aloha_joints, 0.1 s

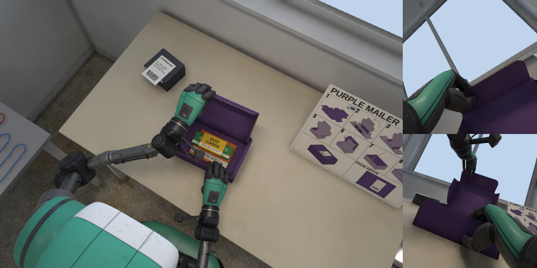R joints -23 1 -19 124 20 -5 -13, 439 -31 44, 71 40 -57, 63 -1 78, 30, tips 15 25 124, 21 70 126, 4 70 125, -12 70 122, -27 72 109. L joints 45 29 -46 118 -25 -57 63, 604 48 268, 84 -13 -52, -52 2 -85, 0, tips 16 -38 124, 21 -51 125, 4 -50 125, -13 -50 122, -27 -54 110. Torso joints 240. Base. Camera 161 -154 1197, 31 17 -93, 45 -89 -1
[0.791, 0.499, -0.795, 2.067, -0.428, -0.994, 1.103, 0.00, 0.016, -0.038, 0.124, 0.021, -0.051, 0.125, 0.004, -0.050, 0.125, -0.013, -0.050, 0.122, -0.027, -0.054, 0.110, -0.398, 0.019, -0.326, 2.168, 0.342, -0.090, -0.222, 0.31, 0.015, 0.025, 0.124, 0.021, 0.070, 0.126, 0.004, 0.070, 0.125, -0.012, 0.070, 0.122, -0.027, 0.072, 0.109, 0.240, 0.000, 0.000, 0.000]

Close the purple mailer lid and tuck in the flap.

[0.656, 0.494, -0.801, 2.042, -0.800, -0.855, 1.307, 0.00, 0.018, -0.065, 0.111, 0.020, -0.039, 0.120, 0.005, -0.044, 0.121, -0.012, -0.045, 0.120, -0.026, -0.050, 0.109, -0.397, 0.019, -0.327, 2.160, 0.345, -0.083, -0.219, 0.30, 0.015, 0.025, 0.124, 0.020, 0.068, 0.125, 0.004, 0.069, 0.125, -0.012, 0.070, 0.122, -0.028, 0.071, 0.109, 0.240, 0.000, 0.000, 0.000]
